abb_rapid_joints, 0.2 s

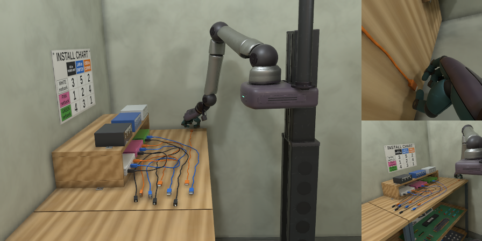R joints 61 69 5 100 -15 -37 -52, 383 -444 25, -6 -57 -82, 100 -9 -1, 11, tips 18 28 107, 18 66 108, 7 43 74, -10 40 66, -22 39 59. Torso joints 848. Base. Camera 341 1432 496, 5 -97 -22, -100 -4 -5
MoveAbsJ [60.8,69.4,5.3,99.8,-15.1,-36.9,-51.9], vmax, fine, tool0;
g_MoveTo 11.0;
Set_thumb [17.6,28.4,106.6];
Set_index [17.7,65.5,107.7];
Set_middle [6.6,43.3,74.1];
Set_ring [-9.7,40.4,66.0];
Set_little [-21.6,39.0,59.2];
Set_torso [848.4];
Set_base [0.0,0.0,0.0];

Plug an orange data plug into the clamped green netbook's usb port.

MoveAbsJ [61.2,72.2,5.2,97.9,-16.9,-38.2,-51.8], vmax, fine, tool0;
g_MoveTo 10.9;
Set_thumb [17.5,28.6,106.7];
Set_index [17.7,65.4,107.7];
Set_middle [6.6,43.3,74.2];
Set_ring [-9.7,39.9,65.5];
Set_little [-21.4,39.0,59.2];
Set_base [0.2,0.0,0.0];
